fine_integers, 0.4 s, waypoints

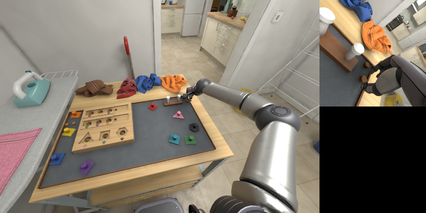R 625 -316 888, 1 0 -100, 100 -9 1, 15, tips 13 20 105, 13 59 106, 5 36 62, -8 34 55. Base. Head -12 47. Camera 129 -19 1401, 67 -15 -73, -21 -98 0
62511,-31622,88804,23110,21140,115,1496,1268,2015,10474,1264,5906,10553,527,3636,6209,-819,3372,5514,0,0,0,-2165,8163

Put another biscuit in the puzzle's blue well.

62519,-31597,87354,23022,20992,325,356,1276,2811,10472,1359,5012,10556,524,3642,6227,-821,3371,5524,-12,15,0,-2170,8160
